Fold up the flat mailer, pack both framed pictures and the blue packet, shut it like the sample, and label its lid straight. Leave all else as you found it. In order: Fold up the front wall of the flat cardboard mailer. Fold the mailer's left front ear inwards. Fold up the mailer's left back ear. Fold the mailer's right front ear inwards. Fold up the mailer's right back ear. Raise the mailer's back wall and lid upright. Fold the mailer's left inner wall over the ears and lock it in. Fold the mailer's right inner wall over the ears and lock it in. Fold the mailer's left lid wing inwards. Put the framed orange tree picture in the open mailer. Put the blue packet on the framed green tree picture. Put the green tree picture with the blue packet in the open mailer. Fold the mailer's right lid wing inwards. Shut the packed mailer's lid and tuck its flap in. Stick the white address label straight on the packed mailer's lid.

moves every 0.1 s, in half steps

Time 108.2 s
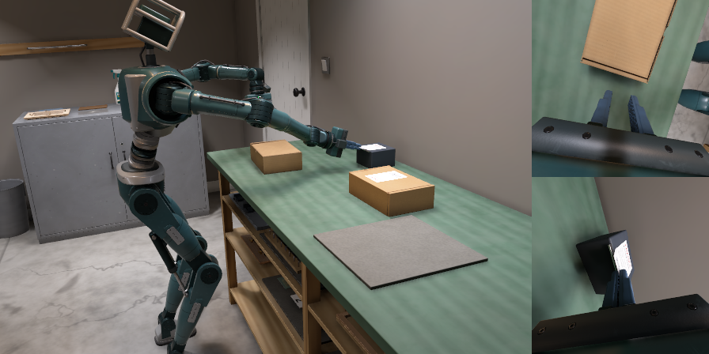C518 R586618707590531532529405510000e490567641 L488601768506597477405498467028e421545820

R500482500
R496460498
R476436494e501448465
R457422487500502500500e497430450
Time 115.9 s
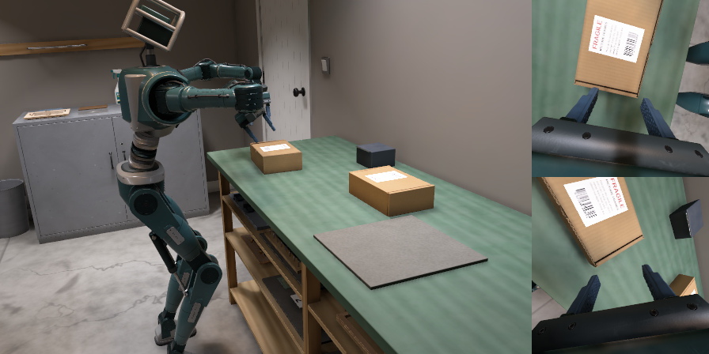C518 R493599694552585512585448503070e483549615 L487599756509597477403503475070e425543816

hold
hold
hold
hold
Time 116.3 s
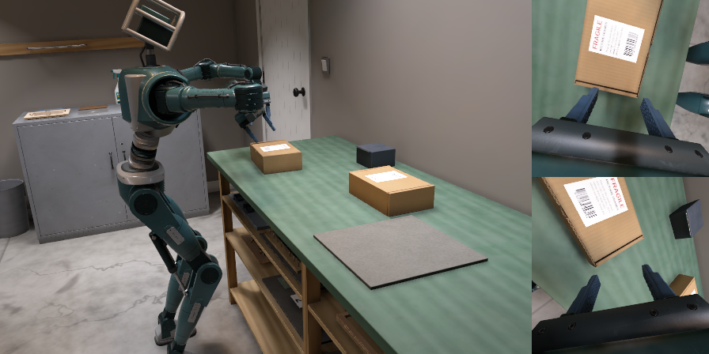C518 R493599694552585512585448503070e483549615 L487599756509597477403503475070e425543816

done
